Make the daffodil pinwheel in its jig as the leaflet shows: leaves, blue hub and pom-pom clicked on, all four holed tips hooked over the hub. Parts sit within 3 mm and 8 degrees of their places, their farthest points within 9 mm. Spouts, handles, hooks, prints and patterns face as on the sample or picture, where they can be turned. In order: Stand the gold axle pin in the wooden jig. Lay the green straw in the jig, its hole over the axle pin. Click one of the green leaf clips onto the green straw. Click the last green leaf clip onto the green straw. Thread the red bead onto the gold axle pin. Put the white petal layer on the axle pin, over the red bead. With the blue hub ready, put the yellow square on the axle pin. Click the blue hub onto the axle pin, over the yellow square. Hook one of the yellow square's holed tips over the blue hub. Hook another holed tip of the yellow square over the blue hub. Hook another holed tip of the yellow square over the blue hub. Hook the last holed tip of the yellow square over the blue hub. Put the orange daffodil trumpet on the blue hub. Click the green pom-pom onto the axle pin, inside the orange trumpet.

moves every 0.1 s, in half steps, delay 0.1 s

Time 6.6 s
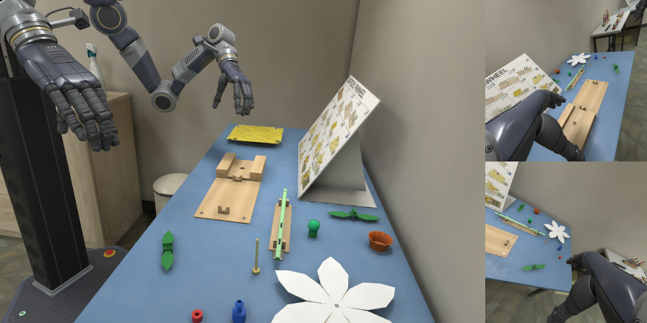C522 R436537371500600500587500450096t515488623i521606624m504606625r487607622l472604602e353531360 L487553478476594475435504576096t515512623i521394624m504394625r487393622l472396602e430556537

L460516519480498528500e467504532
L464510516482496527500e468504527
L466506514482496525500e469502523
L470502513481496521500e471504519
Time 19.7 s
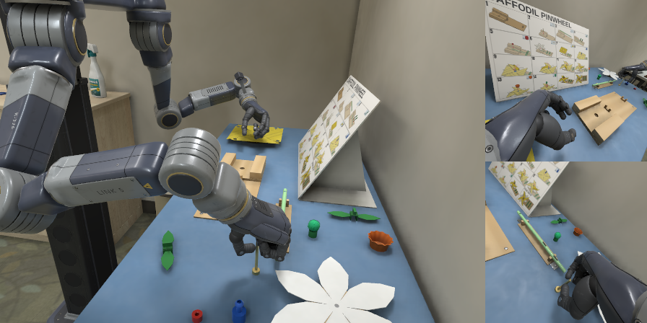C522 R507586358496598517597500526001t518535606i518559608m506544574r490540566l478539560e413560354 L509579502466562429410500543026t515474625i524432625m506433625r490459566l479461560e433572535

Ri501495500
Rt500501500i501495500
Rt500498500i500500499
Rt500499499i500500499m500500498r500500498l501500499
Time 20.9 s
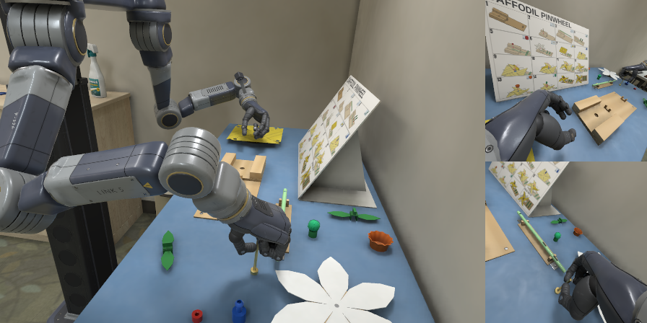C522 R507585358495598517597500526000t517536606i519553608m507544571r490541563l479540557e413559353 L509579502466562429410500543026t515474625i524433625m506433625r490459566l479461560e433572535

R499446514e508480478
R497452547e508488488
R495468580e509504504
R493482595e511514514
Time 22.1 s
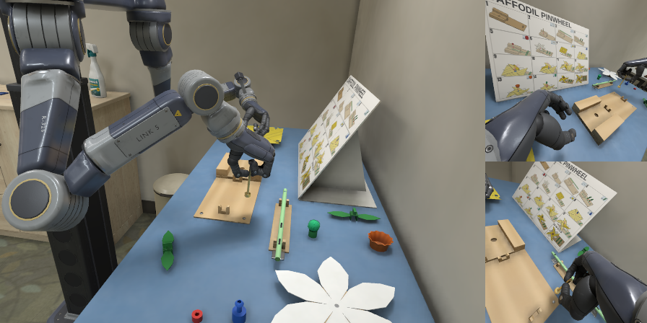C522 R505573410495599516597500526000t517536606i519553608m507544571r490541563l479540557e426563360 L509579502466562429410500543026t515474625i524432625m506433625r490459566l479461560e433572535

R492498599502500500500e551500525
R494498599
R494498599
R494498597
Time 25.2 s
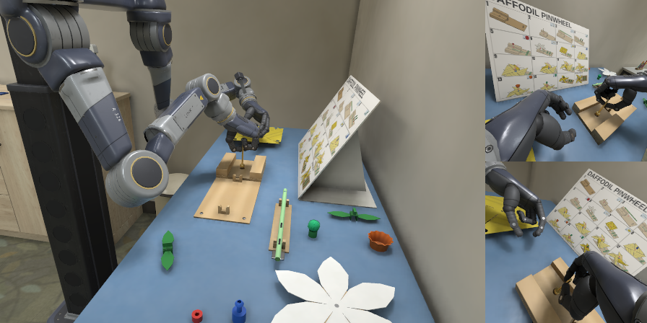C522 R503582465502599516596494526000t517536606i519553608m507544571r490541563l479540557e450563381 L509579502466562429410500543026t515474625i524432625m506433625r490459566l479461560e433572535

R498510500
R498510498
R498510498
hold
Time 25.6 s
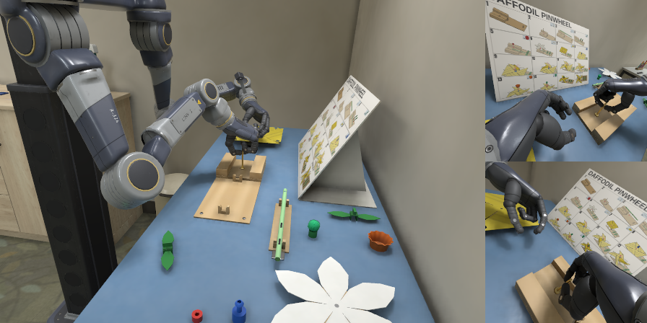C522 R503585465503599516596493526000t517536606i519553608m507544571r490541563l479540557e449564380 L509579502466562429410500543026t515474625i524432625m506433625r490459566l479461560e433572535

R498500498
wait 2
Rt500501500
Rt500501500i500499500
Rt500499500i500501500
Rt500498500i500502500
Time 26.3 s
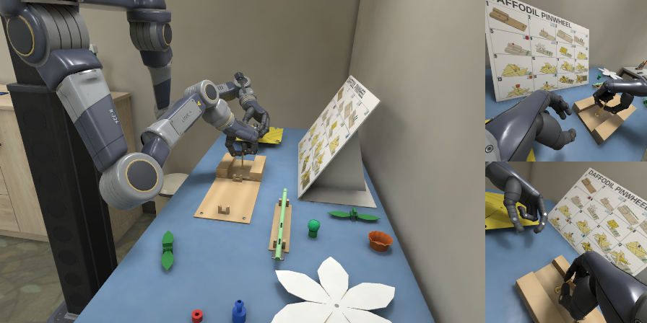C522 R503585465503599516596493526000t517536606i519553608m507544571r490541563l479540557e448564380 L509579502466562429410500543026t515474625i524432625m506433625r490459566l479461560e433572535

Rt500496500i500504500
Rt500495501i499505500
Rt500498500i499506500m500500501r500500501l500500501
Rm500500502r500500502l500500502
hold
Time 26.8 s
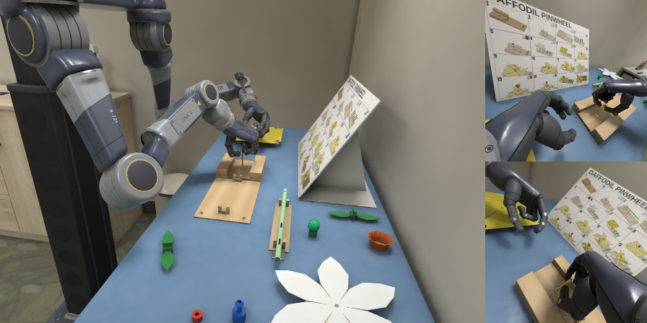C522 R503585465503599516596493526005t517532606i518560608m507544571r490541563l479540557e448564380 L509579502466562429410500543026t515474625i524432625m506433625r490459566l479461560e433572535

Rm500500502r500500502
Rl500500501
Rr500499501
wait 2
R498492498
R500482498
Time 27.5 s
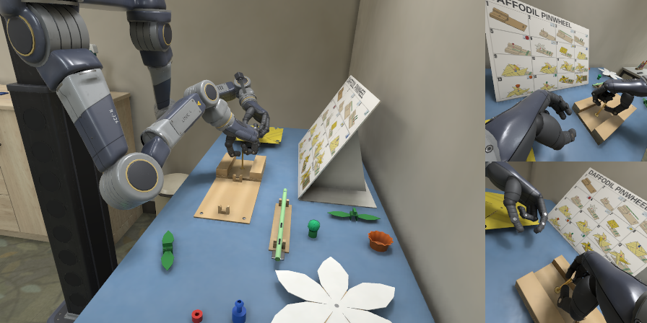C522 R503585465503599516596493526005t517532606i518561608m507544574r490540566l478539559e448564380 L509579502466562429410500543026t515474625i524432625m506433625r490459566l479461560e433572535

R500466500
R498452498
R498446498
R498448498
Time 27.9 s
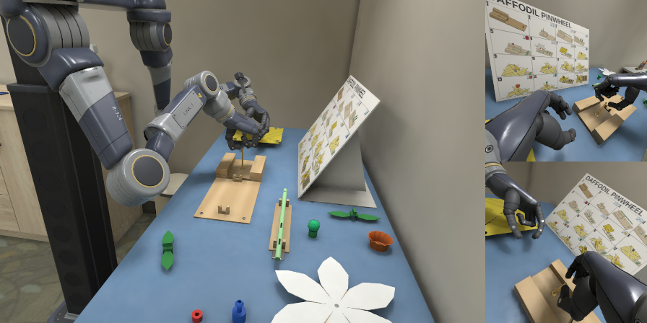C522 R503577464503599516596493526005t517532606i518561608m507544574r490540566l478539559e454561381 L509579502466562429410500543026t515474625i524432625m506433625r490459566l479461560e433572535

R498460500
R498476498e518486501
R498490498
hold
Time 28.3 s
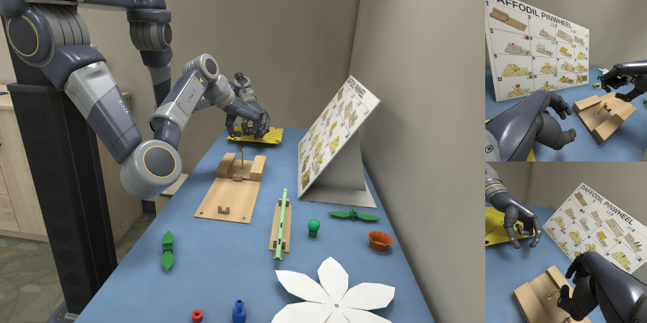C522 R503570465503599516596493526005t517532606i518561608m507544574r490540566l478539559e458558382 L509579502466562429410500543026t515474625i524432625m506433625r490459566l479461560e433572535

hold
Rt500499501i500502502m500500501
Rt501492509i499510511m499500512
R498498498t501480517i499525517m498509532
Rt499464516i503535514m499538547
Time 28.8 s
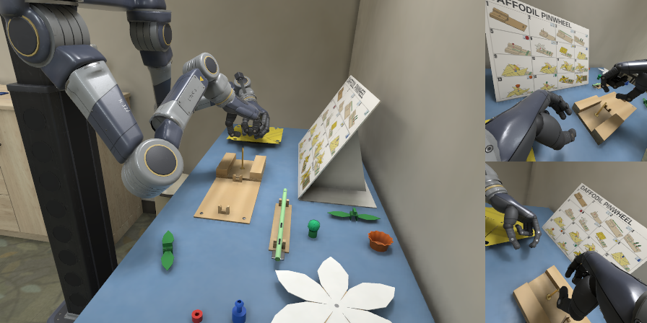C522 R503570465503599516596493526014t518527612i517569616m506543582r490540566l478539559e458558382 L509579502466562429410500543026t515474625i524432625m506433625r490459566l479461560e433572535

Rt500465508i504529505m501559537
Rt497477500i506515500m502545517
Ri504507498m501528502
Rt498497499m500511499
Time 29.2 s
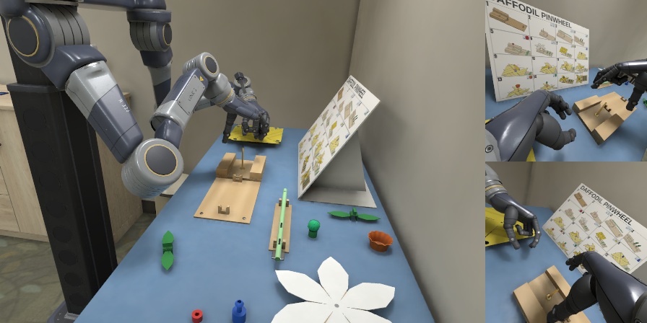C522 R503570465503599516596493526096t516489623i523603625m506601626r490540566l478539559e458558382 L509579502466562429410500543026t515474625i524432625m506433625r490459566l479461560e433572535

hold
hold
R502502487500502500500t500511501i500492500m500492500
R507506470498506500500i500489500m500488500
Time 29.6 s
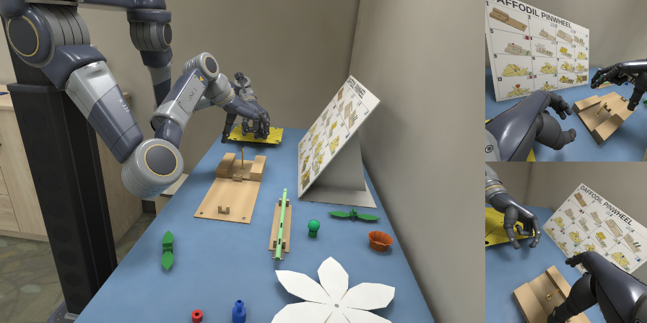C522 R503570464503599516596493526096t515488623i523603625m506606625r490540566l478539559e458558382 L509579502466562429410500543026t515474625i524432625m506433625r490459566l479461560e433572535

R514510444496510501500t500513501i500489500m500488500
R520512423496514501500t500512500i500489500m500488500
R524516410494518503500t500512500i500488500m500488500e464508460
R527518403493518503500t500512500i500489500m500488500e464504460
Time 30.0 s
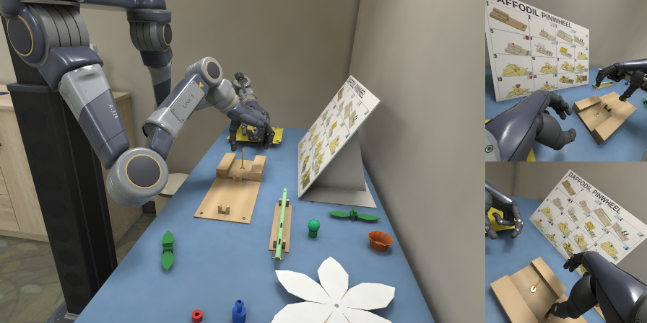C522 R507572451504599513598494517068t515506625i523587626m506590625r490540566l478539559e452561377 L509579502466562429410500543026t515474625i524432625m506433625r490459566l479461560e433572535

R528518401493518503500t500511500i500489500m500488500e461506465
R526520401494520503500t500510500i500488500m500488500e462506469
R526520401494520501500t500509500i500488500m500488500
R528518401492518501500t500509500m500488500
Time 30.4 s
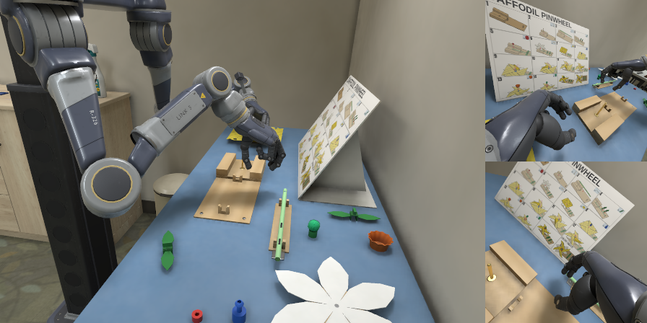C522 R513577428502600508600497503039t515519625i523572626m506574626r490540566l478539559e443562369 L509579502466562429410500543026t515474625i524432625m506433625r490459566l479461560e433572535

R528518401493518503500t500510500i500494500m500494500
R529518403493520503500t500504500m500496500e479494477
R526516410494518501500t500504500e484492479
R523514418494516501500t500503499i500497499m500496499e488494482
